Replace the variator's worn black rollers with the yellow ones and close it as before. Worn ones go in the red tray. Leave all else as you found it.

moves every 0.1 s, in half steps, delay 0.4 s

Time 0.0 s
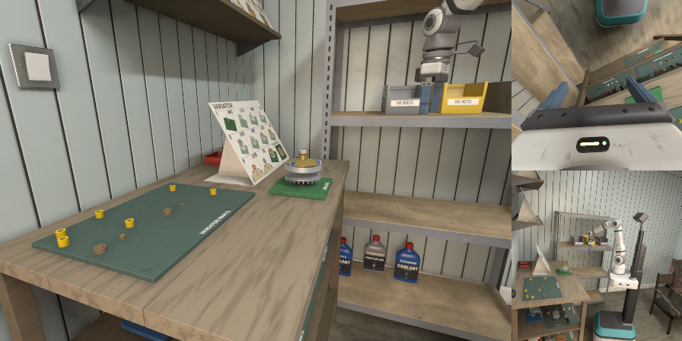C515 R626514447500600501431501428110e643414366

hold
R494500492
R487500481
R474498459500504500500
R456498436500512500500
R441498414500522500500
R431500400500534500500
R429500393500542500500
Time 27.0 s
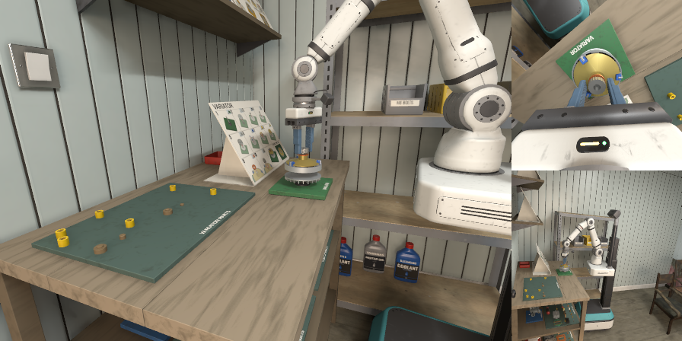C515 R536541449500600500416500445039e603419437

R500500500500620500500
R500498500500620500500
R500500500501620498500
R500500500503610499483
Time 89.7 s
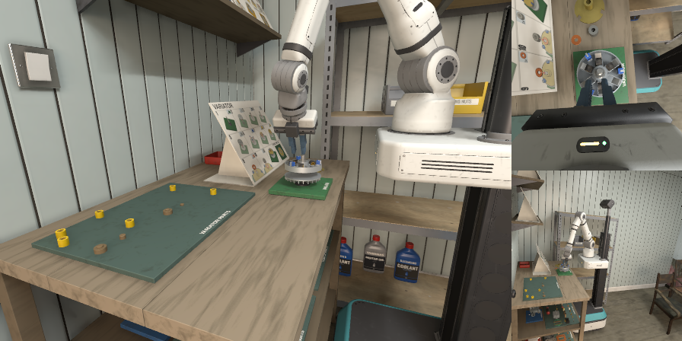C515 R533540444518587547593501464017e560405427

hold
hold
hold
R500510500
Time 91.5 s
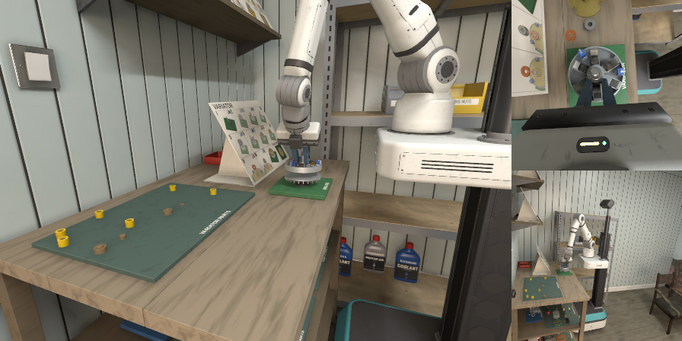C515 R534548445518587547593500464014e554410425

R500500500500500500508
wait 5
R500488500
R498478499
R492472497
R479472493
R450478487498498499500
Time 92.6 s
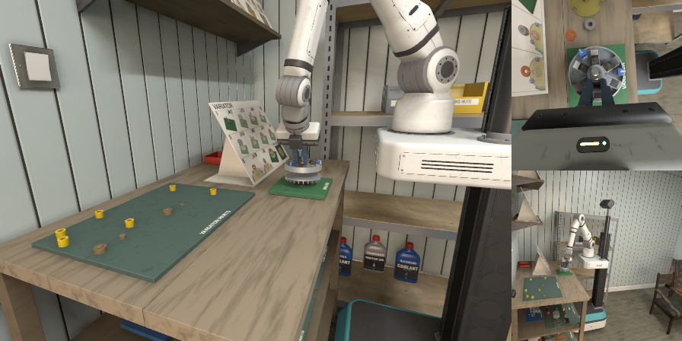C515 R534548445518587547593500464013e554410425

R421484484499494497500
R396494490500490494500
R380504497501486492500
R375512508501484490500
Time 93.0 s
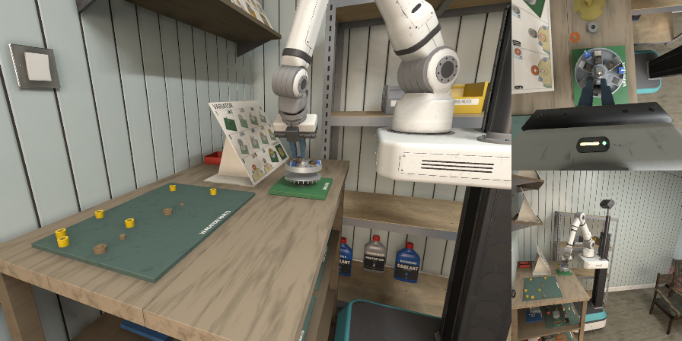C515 R531542444518587547594500465013e558407426

R376518517502482488500
R377520526502482488500
R379522533502482488500
R381524540499482489500
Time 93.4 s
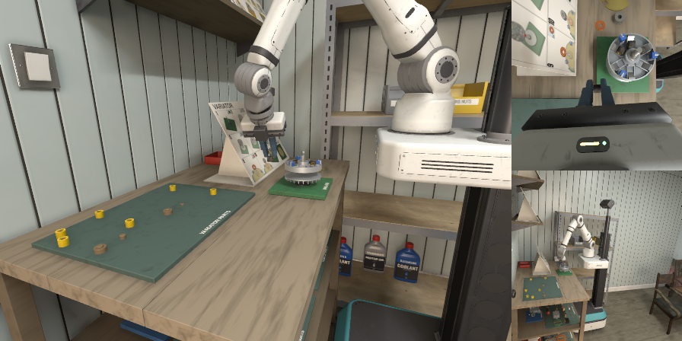C515 R508541442519586548596495472013e550413426

R383526547498484493500
R389526559497490497500
R398524571494494498500
R410520585489500502500
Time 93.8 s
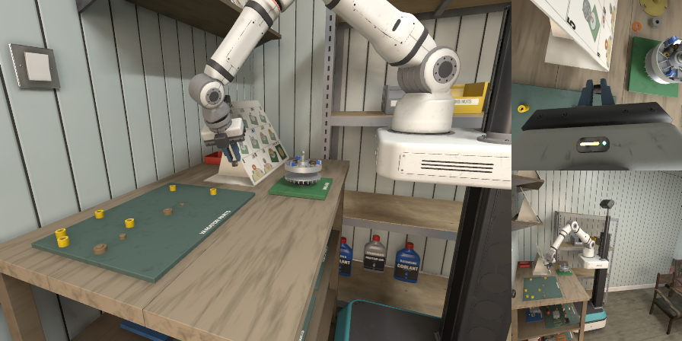C515 R481545448521583551598485485013e536429428

R425516597483506507500
R450510610477512511500
R471504617473518512500
R495500619471518511500
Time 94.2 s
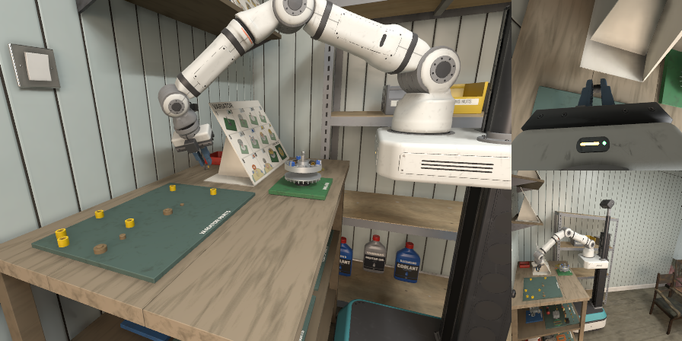C515 R458550461521585549598481491013e524448435

R512498618471516511500
R526498617471512511500
R533498615473506510500
R535500607480502510500
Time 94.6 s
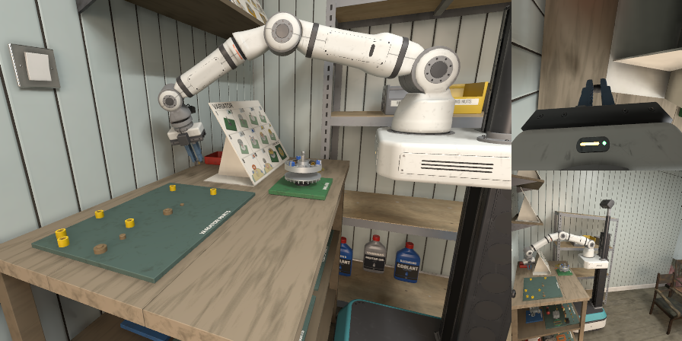C515 R448552485519593531598485484013e521460452

R533502600483498511500
R528504590488496511500
R523506582492494510500
R516508571494492511500
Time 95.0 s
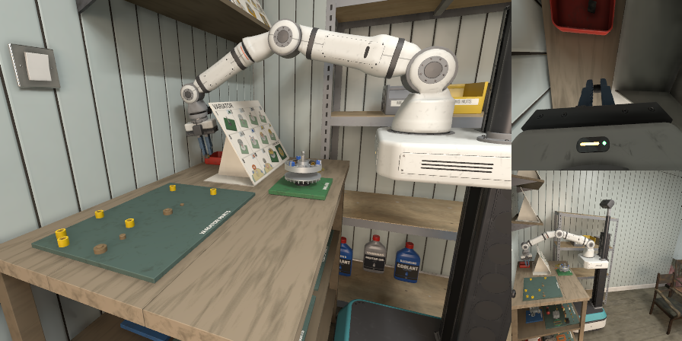C515 R454552510513599509597489480013e526459473

R511506561497494509500
R506504544499496508500
R504502527500496506500
R501500511
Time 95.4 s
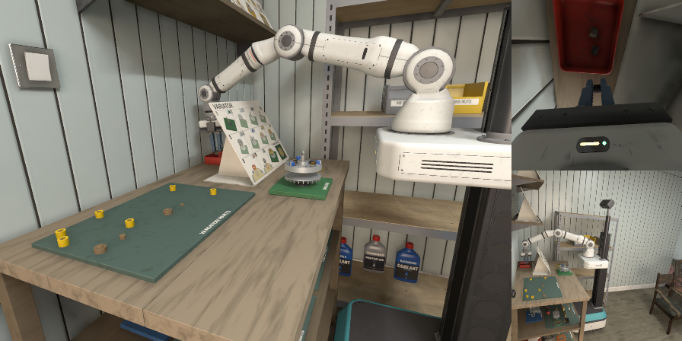C515 R460553529505600501599495484013e531459486

R501500504
hold
hold
R499516497
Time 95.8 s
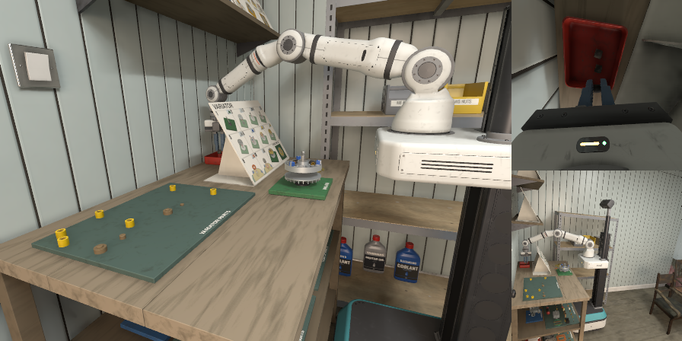C515 R461554538500600500599500488013e534461492

R498532499
R498538499
R500532500
R501522498
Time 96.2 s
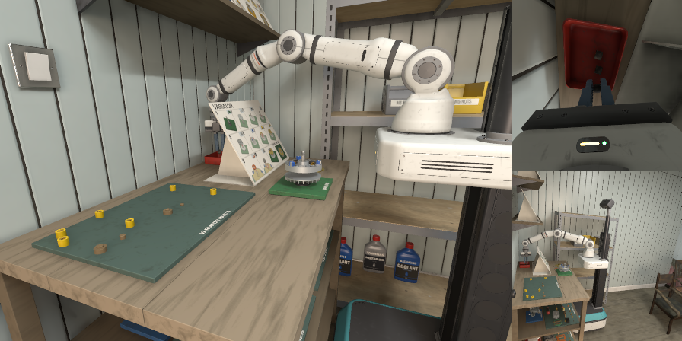C515 R461555538500600500599500488013e534461492

R498516499500500500510
R498508499500500500508
R500502500
hold
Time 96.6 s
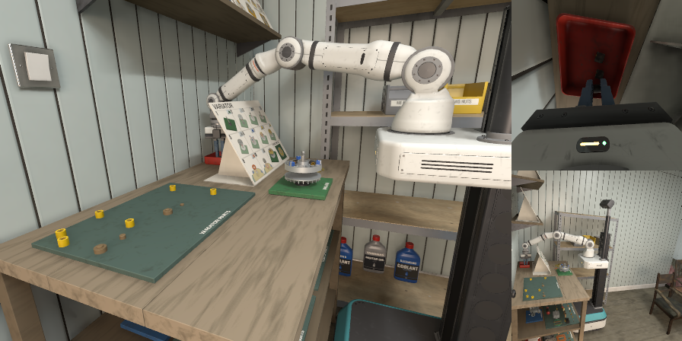C515 R461562538500600500599500488013e533466493

hold
hold
hold
R500488500
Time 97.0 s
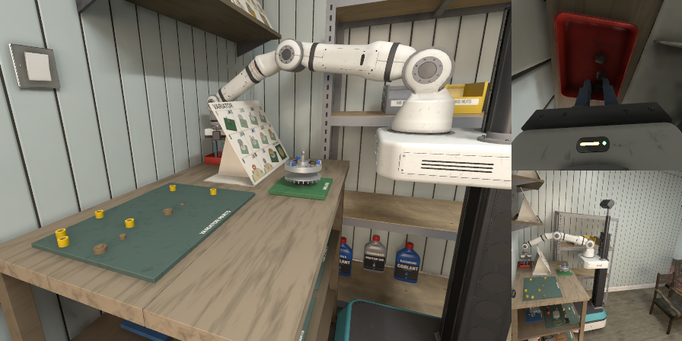C515 R460563538500600500599500488021e533468493

R500474500
R501462496498502499500
R506462489499506496500
R509462467500520487500
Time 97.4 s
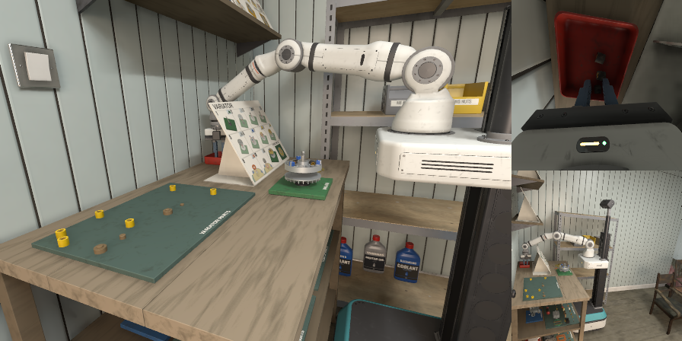C515 R460563538500600500599500488021e533468493

R512464441501536479500
R508464414507556473500
R500462394515570469500
R488460386524574472500
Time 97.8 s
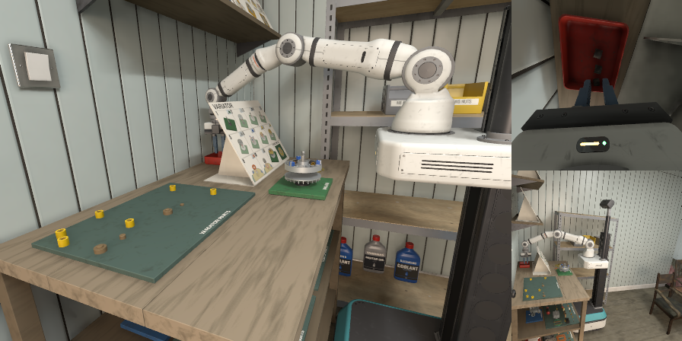C515 R461556536502600500599498484021e534463492

R475458388531572477500
R468456390535564484500
R468456390535554491500
R475456388534540495500
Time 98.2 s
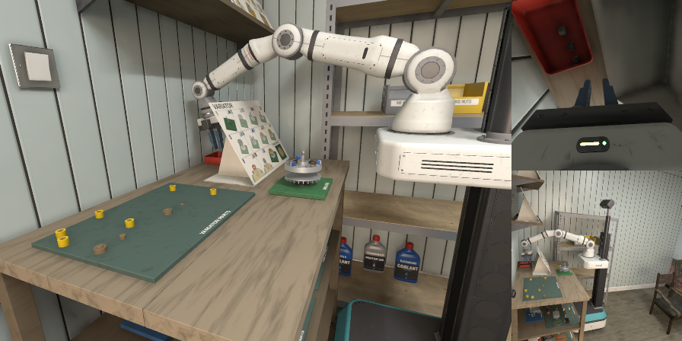C515 R462548516522598502580483443021e530459482

R484456387530528498496
R499458386524512498500
R521464384518500496500
R543472388511490493500
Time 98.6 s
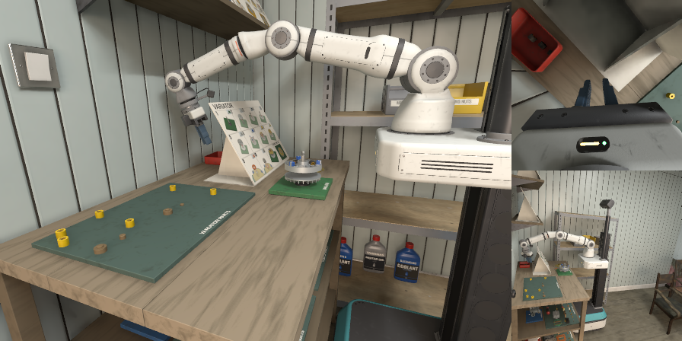C515 R455538492534593513546496411021e523461466

R562478394505486491500
R580486407501490492500
R597490421496500494500
R609496440490514499500
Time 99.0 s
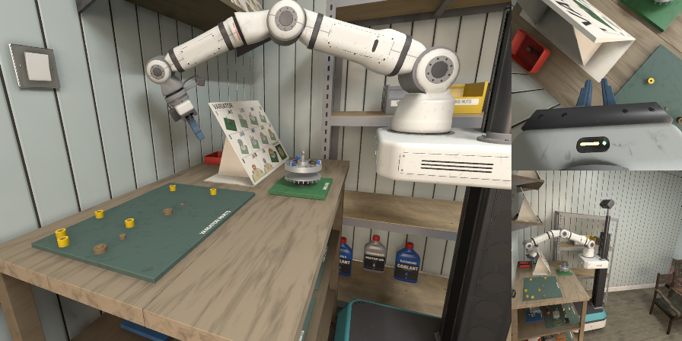C515 R457530467538589527540511409017e523453448

R618502458488528504500
R626508478487546506500
R627512495485562506500
R621516512487576502500
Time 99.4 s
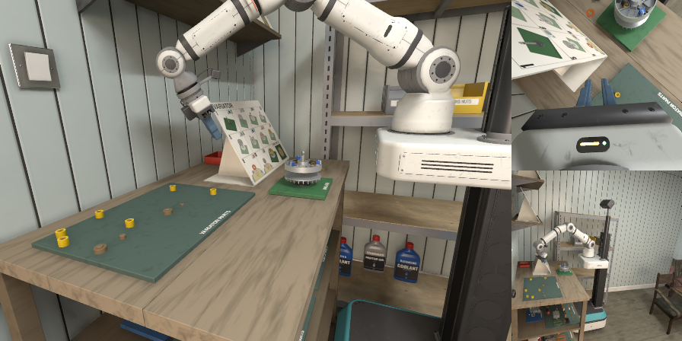C515 R475528448541587528544508410017e531435437

R613520522490582499500
R601522526492582497500
R588520528496578494500
R573518527496572492500
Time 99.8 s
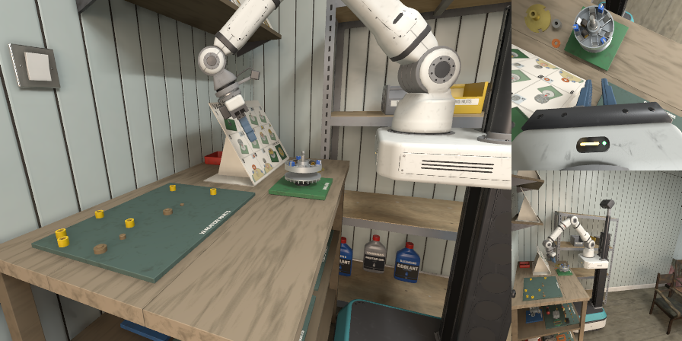C515 R502530444543590504508501400017e544417440

R563520526499564491500
R550524521499552491500
R537526517500540494500
R518524508499522496500
